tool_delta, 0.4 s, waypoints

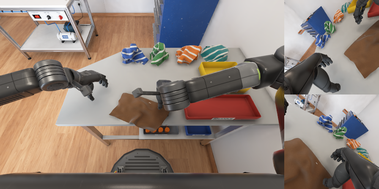R 78 481 281, 0 100 0, 6 0 100, 72, tips 14 3 124, 21 90 125, 4 90 126, -13 90 122, -28 93 108. L -196 473 313, -2 100 -2, -50 -3 -87, 72, tips 15 -4 125, 21 -90 126, 4 -91 126, -13 -91 121, -28 -93 108. Base. Head 0 55. Camera 554, 0 85 53, 100 0 0

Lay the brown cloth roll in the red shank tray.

R450489501500500487500t500500500i500500500m500500500r500500500l500499500 L569465508502500495499t500500500i500500500m500501500r500500500l500501500 B500500500 E500500
